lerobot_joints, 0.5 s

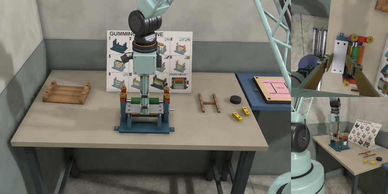R joints 46 31 117 0 32 -46, 486 -480 947, 0 0 -100, 0 -100 0, 55. Torso joints 98. Base. Camera 468 509 1627, 1 -84 -55, -100 -2 1
{"j1.pos": 46.4, "j2.pos": 31.0, "j3.pos": 116.8, "j4.pos": -0.4, "j5.pos": 32.2, "j6.pos": -46.2, "grip.pos": 31, "t1.pos": 97.7, "forward.pos": 0.0, "left.pos": 0.0, "turn_left.pos": 0.0}

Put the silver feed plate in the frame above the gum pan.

{"j1.pos": 46.3, "j2.pos": 31.6, "j3.pos": 117.1, "j4.pos": -0.5, "j5.pos": 31.3, "j6.pos": -46.1, "grip.pos": 26, "t1.pos": 97.7, "forward.pos": -0.1, "left.pos": -0.1, "turn_left.pos": 0.0}
